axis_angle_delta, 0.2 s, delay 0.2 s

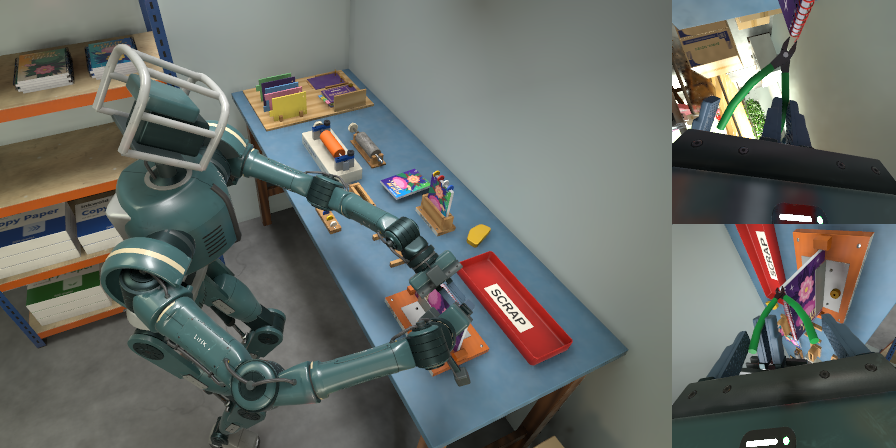R 667 -168 1068, 33 71 -63, -60 -35 -72, 92. L 696 -132 1064, 70 -54 -47, 71 48 51, 8. Base. Camera 493 -739 1898, -9 70 -71, 99 13 0

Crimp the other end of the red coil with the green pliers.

right position: 0.6 0.4 0.2; rotation: -0.12 0.93 0.34 1.7; gripper: 5.2
left position: 0.4 0.3 0.1; rotation: -0.99 -0.09 -0.10 0.5; gripper: 0.0
base: 0.0 0.0 0.0
